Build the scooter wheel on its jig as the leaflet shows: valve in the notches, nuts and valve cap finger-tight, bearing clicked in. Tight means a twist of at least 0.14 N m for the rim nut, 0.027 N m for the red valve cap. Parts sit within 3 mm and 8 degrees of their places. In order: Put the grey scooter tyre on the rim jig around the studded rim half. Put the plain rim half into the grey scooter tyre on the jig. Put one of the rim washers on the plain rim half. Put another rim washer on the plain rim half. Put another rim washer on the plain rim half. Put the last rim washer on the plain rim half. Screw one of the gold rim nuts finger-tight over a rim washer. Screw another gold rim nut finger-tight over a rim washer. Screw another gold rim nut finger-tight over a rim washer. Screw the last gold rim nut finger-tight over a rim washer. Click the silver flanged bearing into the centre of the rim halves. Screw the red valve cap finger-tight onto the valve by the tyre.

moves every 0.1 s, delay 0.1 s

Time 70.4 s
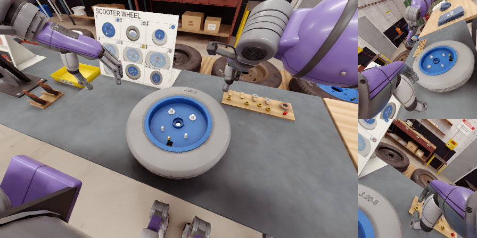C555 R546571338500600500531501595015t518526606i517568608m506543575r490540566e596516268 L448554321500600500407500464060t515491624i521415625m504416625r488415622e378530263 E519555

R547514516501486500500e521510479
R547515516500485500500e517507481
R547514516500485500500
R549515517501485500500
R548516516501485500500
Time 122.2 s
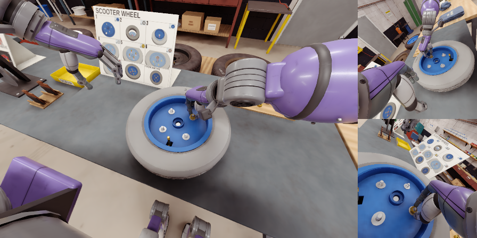C555 R514584315500600501449499586003t509533624i518559625m506545563r489543555e596519268 L448553320500600500407500464060t515491624i521415625m504416625r488415622e378530263 E519555

Rt504495500i499505500m500499503r500499503
Rt506495500i498506500m500499507r501497506
Rt508496500i498504500m500498507r501498507
Rt507498501i498502500m500500506r501498506
Rt502500501m500500505r500500505
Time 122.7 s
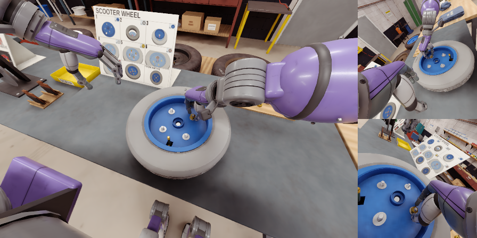C555 R514584315500600501448500586012t515527624i517565625m506543570r490541562e596519268 L448553320500600500407500464060t515491624i521415625m504416625r488415622e378530263 E519555

Rt499501500m500500502
Ri499500500m500500502
Rt498501500r500500501
hold
R500500500500494500500m500501501
R500501500500480499500
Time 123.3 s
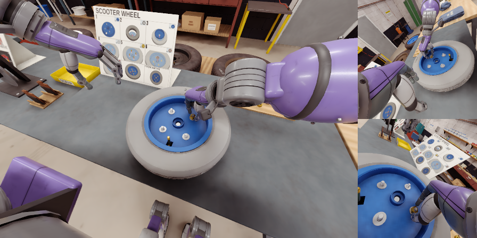C555 R514584315500600500447500585011t515528624i515565625m506543573r490540566e596519268 L448553320500600500407500464060t515491624i521415625m504416625r488415622e378530263 E519555

R501501500499468499500
R501499501500465500500
R500499501500465501500
R500500500500464500500
R499500500500467500500
